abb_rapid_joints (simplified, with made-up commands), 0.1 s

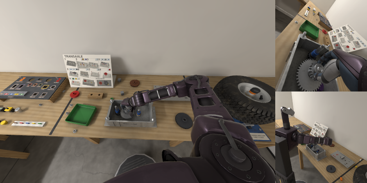R joints 71 45 -105 115 32 -45 55, 445 -64 104, 0 0 -100, 78 62 0, 27, tips 13 19 104, 21 58 105, 5 59 104, -9 36 47, -18 36 43. Torso joints 804. Base. Head -20 50. Camera 124 -29 671, 60 -22 -77, -34 -94 0
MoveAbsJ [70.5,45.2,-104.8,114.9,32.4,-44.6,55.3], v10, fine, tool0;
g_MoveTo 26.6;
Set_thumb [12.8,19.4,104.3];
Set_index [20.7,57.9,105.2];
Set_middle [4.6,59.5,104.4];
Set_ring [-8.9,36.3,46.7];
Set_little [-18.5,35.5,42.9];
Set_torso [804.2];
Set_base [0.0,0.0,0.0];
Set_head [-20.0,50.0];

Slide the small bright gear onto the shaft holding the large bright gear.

MoveAbsJ [68.9,44.7,-104.6,113.6,30.8,-43.9,55.6], v80, fine, tool0;
g_MoveTo 11.7;
Set_thumb [14.8,40.3,97.9];
Set_index [19.1,47.5,102.8];
Set_middle [4.9,49.4,101.5];
Set_ring [-9.1,36.6,46.3];
Set_little [-18.1,35.5,42.9];
Set_base [-0.1,-0.1,0.0];
